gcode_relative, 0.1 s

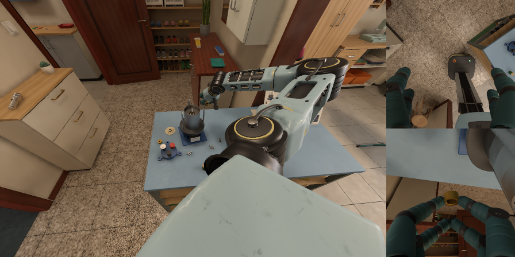R 370 -628 217, 42 -36 -83, 65 76 0, 16, tips 18 -15 130, 19 18 131, -19 7 127, -19 -6 128. L 440 181 560, 0 0 -100, 0 -100 0, 112, tips 19 66 131, 19 -66 131, -19 -66 131, -19 66 131. Base. Head -57 50. Camera 95 -66 697, 35 -54 -77, -83 -55 0

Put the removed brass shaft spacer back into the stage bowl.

T1 G91 G1 X6.3 Y19.7 Z11.7 A0.0 B0.0 C-0.3 S1.5
